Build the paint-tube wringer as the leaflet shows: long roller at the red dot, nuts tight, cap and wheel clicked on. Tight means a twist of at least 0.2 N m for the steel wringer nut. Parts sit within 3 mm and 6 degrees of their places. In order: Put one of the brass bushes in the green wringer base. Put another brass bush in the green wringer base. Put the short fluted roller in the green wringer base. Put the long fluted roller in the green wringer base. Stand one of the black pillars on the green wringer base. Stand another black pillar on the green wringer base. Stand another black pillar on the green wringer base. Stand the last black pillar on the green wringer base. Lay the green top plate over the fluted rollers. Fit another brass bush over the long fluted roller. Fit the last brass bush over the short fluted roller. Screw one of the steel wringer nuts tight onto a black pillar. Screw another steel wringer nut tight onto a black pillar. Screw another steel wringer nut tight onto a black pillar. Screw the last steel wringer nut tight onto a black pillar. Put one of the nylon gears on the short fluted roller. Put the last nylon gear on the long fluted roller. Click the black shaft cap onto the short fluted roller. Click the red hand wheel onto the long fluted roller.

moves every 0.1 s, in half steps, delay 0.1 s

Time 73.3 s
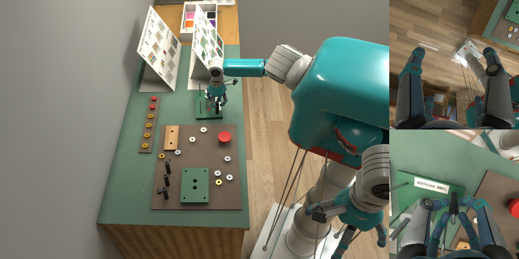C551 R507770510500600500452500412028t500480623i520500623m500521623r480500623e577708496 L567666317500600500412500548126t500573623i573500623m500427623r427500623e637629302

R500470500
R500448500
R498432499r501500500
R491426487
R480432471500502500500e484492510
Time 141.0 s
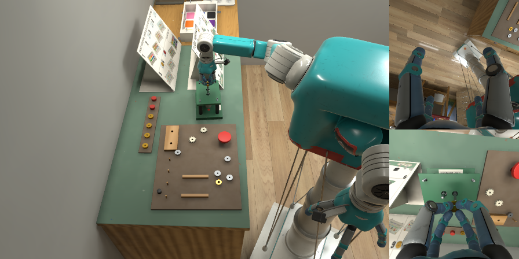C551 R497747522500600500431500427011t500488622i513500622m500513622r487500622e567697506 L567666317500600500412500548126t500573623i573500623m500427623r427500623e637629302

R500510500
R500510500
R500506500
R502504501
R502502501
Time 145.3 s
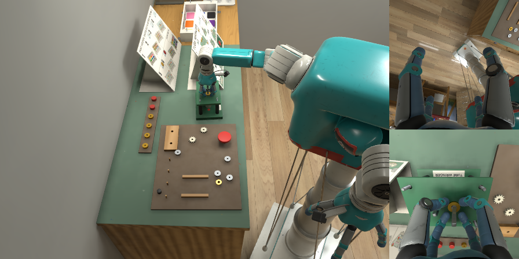C551 R497763522500600500431500428029t500478623i521500623m500521623r479500623e566704502 L567666317500600500412500548126t500573623i573500623m500427623r427500623e637629302

hold
hold
R500486500t500499500i501500500
R500470500
R499450502
R499434497
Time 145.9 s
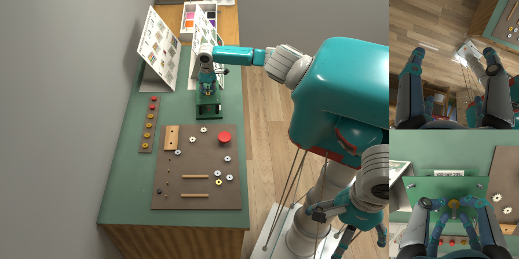C551 R496759522500600500431500428033t500477623i523500623m500523623r477500623e566703503 L567666317500600500412500548126t500573623i573500623m500427623r427500623e637629302

R495430487
R487438470
R478458443
R471476420
R470492407e470528484
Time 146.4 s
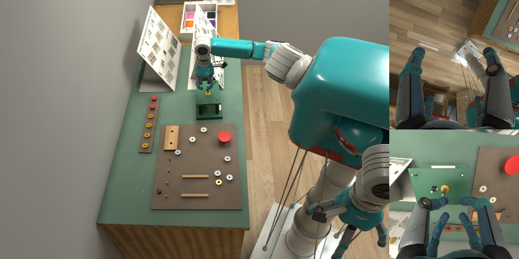C551 R493745513500600500431500428033t500477623i523500623m500523623r477500623e565698506 L567666317500600500412500548126t500573623i573500623m500427623r427500623e637629302

R471500401e468536479
R476506399e467536476
R481510399e468530479
R488512397e469514490
R492514397e469500501
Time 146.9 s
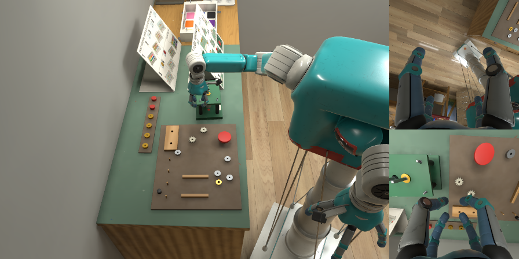C551 R486746486500600500431500428033t500477623i523500623m500523623r477500623e557706501 L567666317500600500412500548126t500573623i573500623m500427623r427500623e637629302

R499516398e469502496
R504518401499500502500e466504493
R509522400e466508489
R513522400e460510486
R519524403e460512482
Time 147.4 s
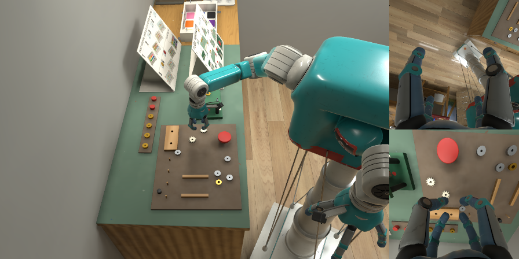C551 R487751462500600500431500428033t500477623i523500623m500523623r477500623e548707500 L567666317500600500412500548126t500573623i573500623m500427623r427500623e637629302

R525526404e458514481
R530528406e461516475
R535530410
R539532410
R542536414
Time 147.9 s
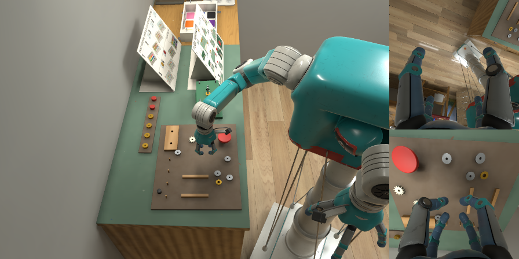C551 R494760433500600500431500428033t500477623i523500623m500523623r477500623e537712493 L567666317500600500412500548126t500573623i573500623m500427623r427500623e637629302

R543540416
R543544425
R535544443
R524540463
R512532484
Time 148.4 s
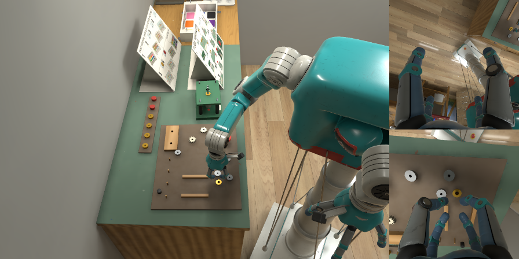C551 R505771414500600500431500428033t500477623i523500623m500523623r477500623e537723480 L567666317500600500412500548126t500573623i573500623m500427623r427500623e637629302

R503522497
R501512503
hold
hold
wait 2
R501514503
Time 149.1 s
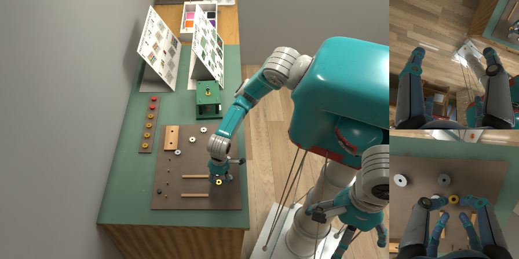C551 R506776413500600500431500428033t500477623i523500623m500523623r477500623e538724478 L567666317500600500412500548126t500573623i573500623m500427623r427500623e637629302

R500530504
R500536504
R499532502
R502524501
R502512501
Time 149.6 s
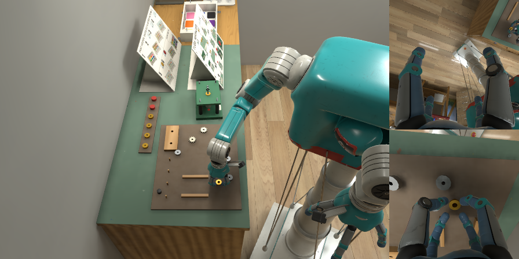C551 R505783413500600500431500428033t500477623i523500623m500523623r477500623e539725478 L567666317500600500412500548126t500573623i573500623m500427623r427500623e637629302

hold
R500500500
hold
hold
Rt500505500i496500500m500496500r505500500
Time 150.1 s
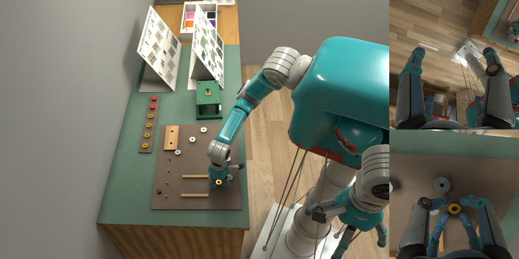C551 R505785413500600500431500428033t500477623i523500623m500523623r477500623e540725477 L567666317500600500412500548126t500573623i573500623m500427623r427500623e637629302

Ri495500500m500495500r506500500
Rt500505500i495500500m500495500
Rt500505500i495500500m500494500r506500500
Rt500505500i495500500m500494500r506500500
Rt500505500i497500500m500494500r504500500
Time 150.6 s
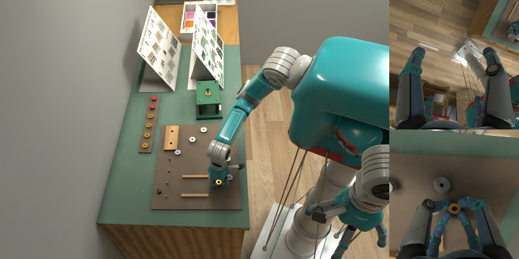C551 R505785413500600500431500428021t500483624i518500624m500517624r483500624e540725477 L567666317500600500412500548126t500573623i573500623m500427623r427500623e637629302

Rt500505497i492500496m500492496r508500496
Rt500510494i485500492m500485491r515500491
R501498503t500514492i480500488m500479487r521500487
R501492503m500481488
R501486503t500508496i486500492m500486492r515500492
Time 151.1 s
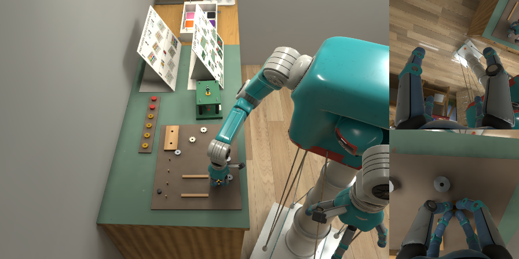C551 R506784413500600500431500428011t500488621i514500622m500512621r488500622e540725477 L567666317500600500412500548126t500573623i573500623m500427623r427500623e637629302

R499468502t500508495i484500491m500485491r516500490
R499454506t500509495
R492444527
R482440553
R477444573
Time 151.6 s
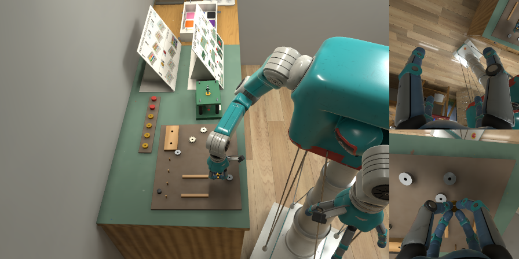C551 R504774417500600500431500428011t500488621i514500622m500512621r488500622e539723480 L567666317500600500412500548126t500573623i573500623m500427623r427500623e637629302

R477448584
R479454589
R478456596e525446560
R478460596e530446554
R481462599e534444551
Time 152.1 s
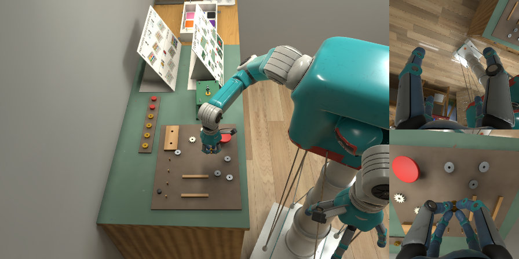C551 R498762440500600500431500428011t500488621i514500622m500512621r488500622e542710497 L567666317500600500412500548126t500573623i573500623m500427623r427500623e637629302

R482466600
R485468599
R488468598e545462527
R491470601e551482513
R492472602e554502498
